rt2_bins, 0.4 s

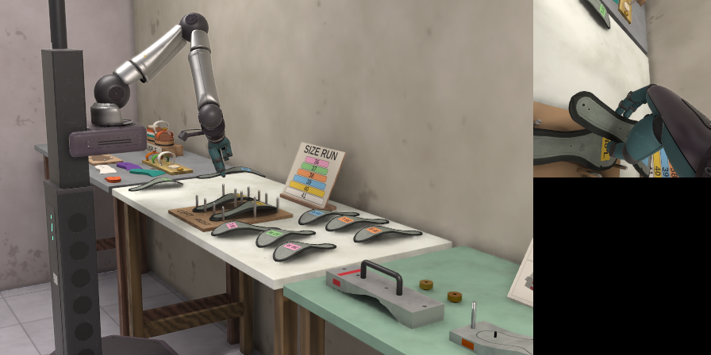R 378 -149 128, 27 -9 -96, 37 93 1, 44, tips 15 14 124, 24 71 125, 7 76 125, -11 43 56, -22 42 51. Base. Camera -700 -2239 601, 50 84 -21, 86 -51 0

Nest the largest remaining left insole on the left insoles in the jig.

0 113 111 121 128 128 179 177 128 128 128 128 128 128 128 128 128 128 128 128 128 128 128 128 128 128
